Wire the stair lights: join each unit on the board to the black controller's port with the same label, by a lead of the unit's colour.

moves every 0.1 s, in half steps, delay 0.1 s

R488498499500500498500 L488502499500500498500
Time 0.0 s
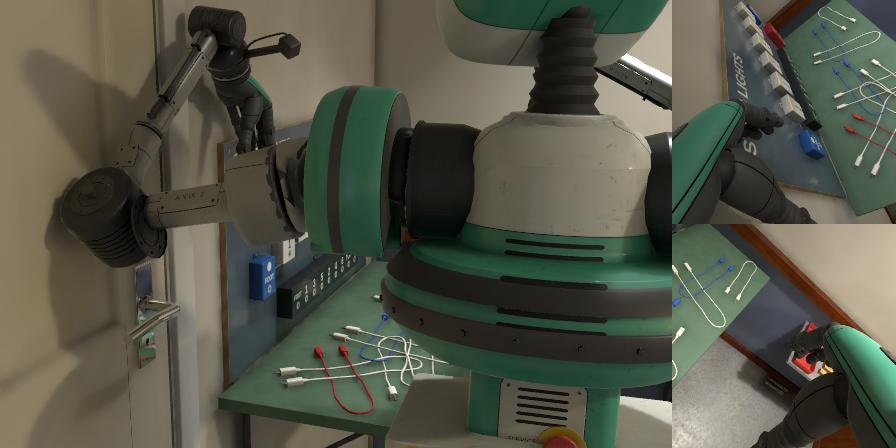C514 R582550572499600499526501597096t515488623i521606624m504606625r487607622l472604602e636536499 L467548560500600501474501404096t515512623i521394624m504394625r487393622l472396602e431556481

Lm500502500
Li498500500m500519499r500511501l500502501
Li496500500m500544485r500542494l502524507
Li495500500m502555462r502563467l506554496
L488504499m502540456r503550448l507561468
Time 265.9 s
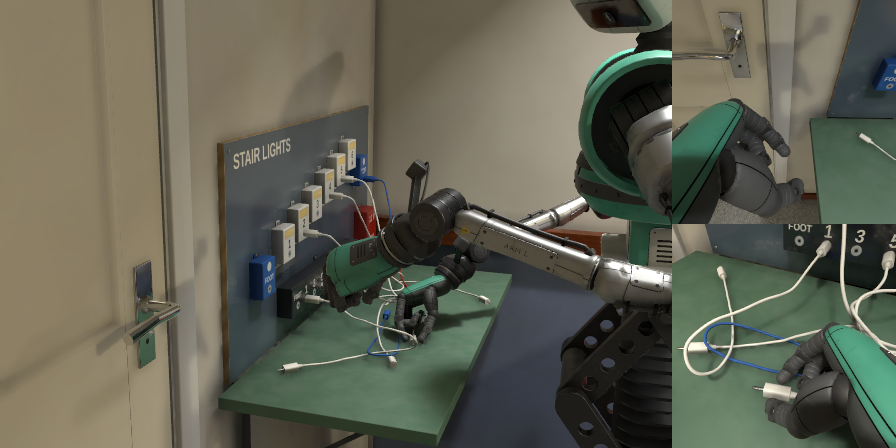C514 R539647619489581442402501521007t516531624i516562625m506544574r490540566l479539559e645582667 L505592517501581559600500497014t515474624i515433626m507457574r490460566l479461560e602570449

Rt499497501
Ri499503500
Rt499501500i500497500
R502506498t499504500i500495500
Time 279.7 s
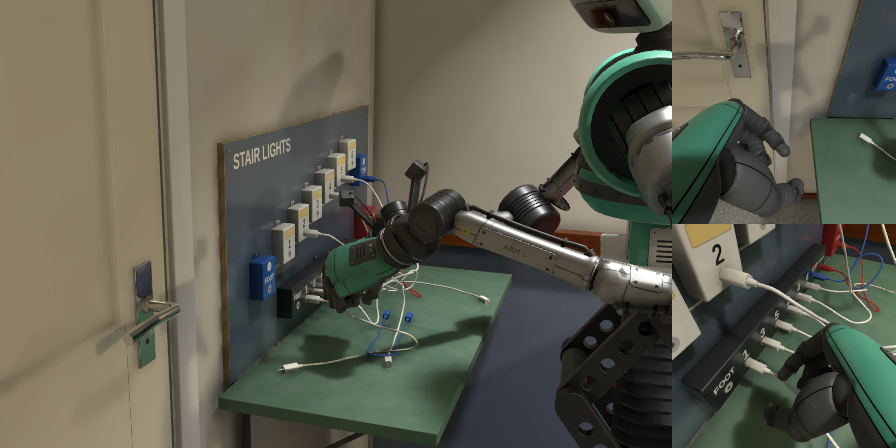C514 R504616614442581502508503600015t515526624i515568626m506544574r490540566l479539560e600588639 L504593518502581559600500497014t515474624i515433626m507457574r490460566l479461560e602570449

R567386510490432499500e563478615 L522546582500510500500
R566386524490432499500e566466613 L528560605500512500500
R566396544492430499500e583448618 L533564616502512500500e473542534
R570410567494428499500 L537562618502512500500e481560550
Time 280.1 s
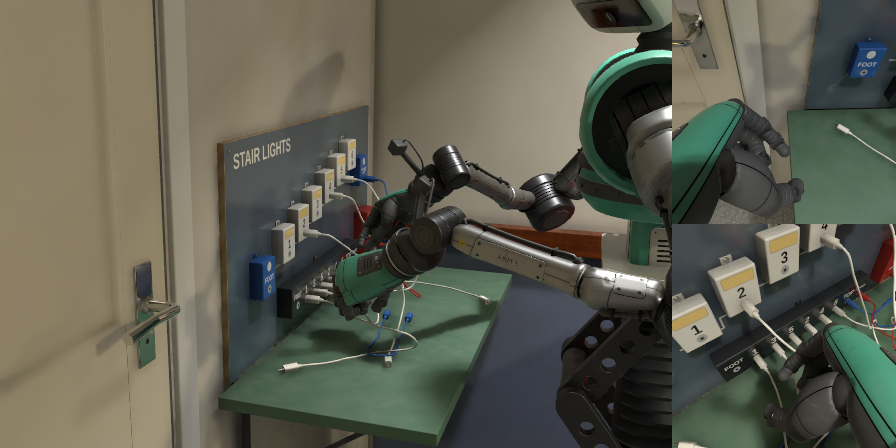C514 R518593616449580469461510591015t515526624i515568626m506544574r490540566l479539560e616582663 L510604536506581558599500489014t515474624i515433626m507457574r490460566l479461560e597575453

R571436593494432499500 L543556621502512502500
R568462607496440500500 L545552619500510502500
R555482598496454502500 L539540600500508500500
R539496580498468502500 L531528579500506500500
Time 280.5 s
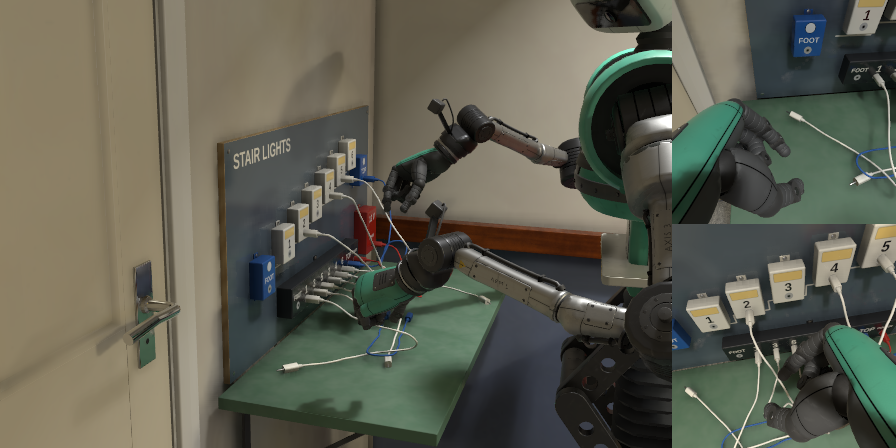C514 R533582634469579447424513564015t515526624i515568626m506544574r490540566l479539560e644558683 L520616561511581558598500481014t515474624i515433626m507457574r490460566l479461560e595588466

R531506571498474502500 L528526567500504500500
R526508561500478502500 L525522559500504500500
R522506548500484502500e509310507 L524516548
R520504540500490500500e497356494 L518512542502502500500
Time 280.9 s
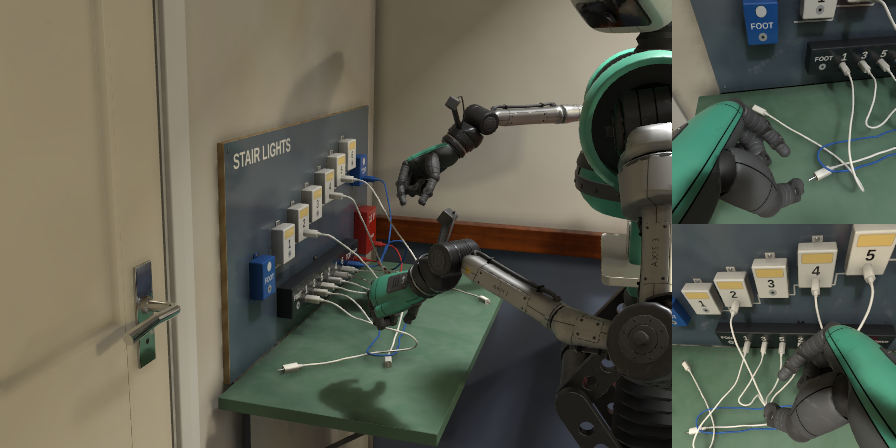C514 R541583647478578441414512549015t515526624i515568626m506544574r490540566l479539560e654525687 L526621575513581557597500478014t515474624i515433626m507457574r490460566l479461560e596594476

R520504542500492500500e503420488 L516512538502502500500
R520506542502492500500e513470491 L518510538500504500500
R520510540502492500500e518496496 L520510538
R524510544502492500500e522508496 L522512544
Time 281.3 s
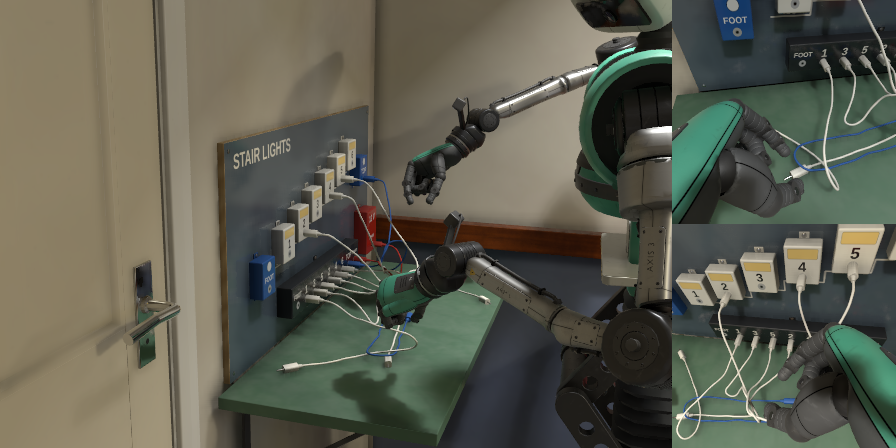C514 R545585656481578441411512544015t515526624i515568626m506544574r490540566l479539560e656515685 L530624584515581557597500476014t515474624i515433626m507457574r490460566l479461560e597597482

R542520566504488500500 L537518572500502500500
R560530590506484499500 L553524599500504500500
R571534603508484499500 L561522616500506500500
R577540602508488497500 L565522623e495516578
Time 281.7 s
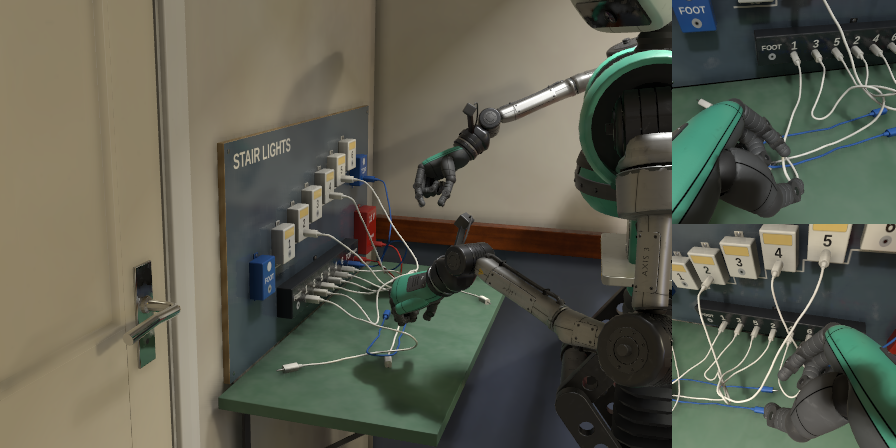C514 R555590671487580442407511536015t515526624i515568626m506544574r490540566l479539560e663515683 L539628600516580557596500473014t515474624i515433626m507457574r490460566l479461560e602602497

R575542594510492497500 L560524624500504500500e458508566
R569538581510494497500 L551530619500504500500e451502570
R556532566510496497500 L536532610e474498582
R543524550508498497500 L521532598500502500500e490494583
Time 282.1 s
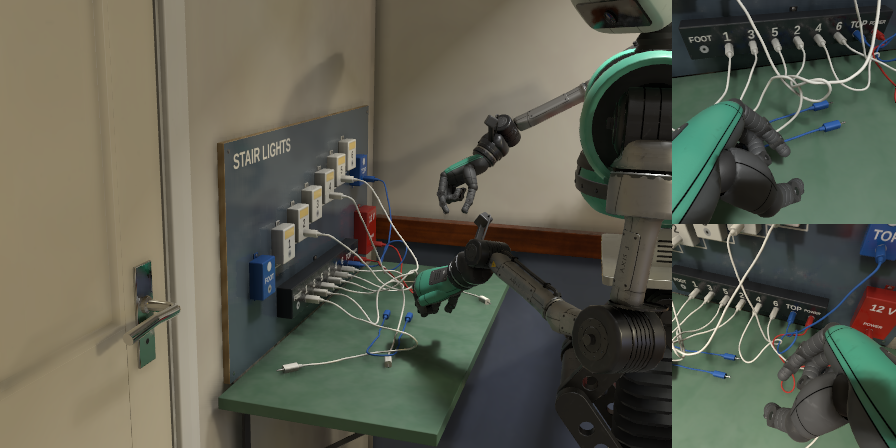C514 R571598690491584446406510532015t515526624i515568626m506544574r490540566l479539560e667515681 L552634626518581556595500470014t515474624i515433626m507457574r490460566l479461560e595603513

R525514529 L501530572e490492565
L486526545e478492540
L484516519e480494516
hold
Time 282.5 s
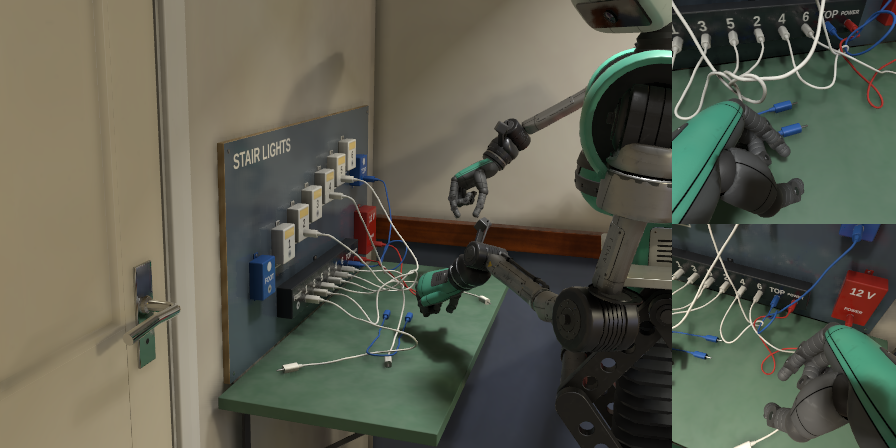C514 R576601695492585449406510531015t515526624i515568626m506544574r490540566l479539560e668516681 L553640640518581556595500469014t515474624i515433626m507457574r490460566l479461560e592601523

R500498498
hold
L500500502
L489504511e481494508
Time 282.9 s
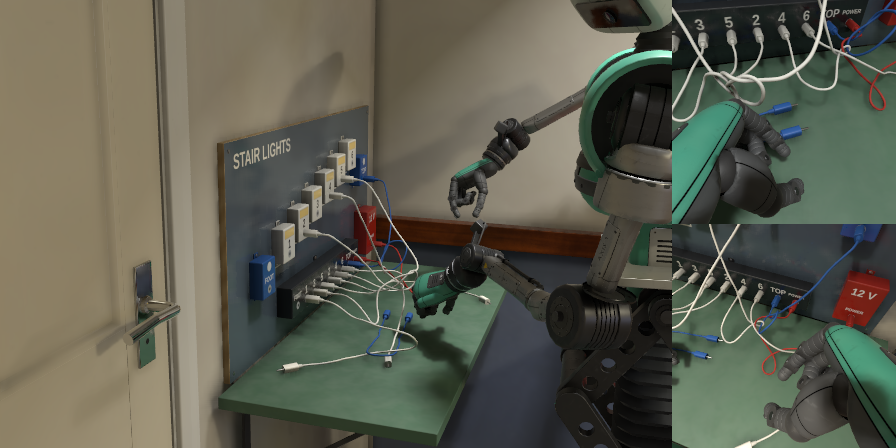C514 R576601695493585449406511531015t515526624i515568626m506544574r490540566l479539560e668515681 L552640640518581556595500469014t515474624i515433626m507457574r490460566l479461560e591601523

L476508520500498500500e464488517
L467510525500496502500e456484524
L465510529500496500500e455482528
L463508529500496500500e453478530
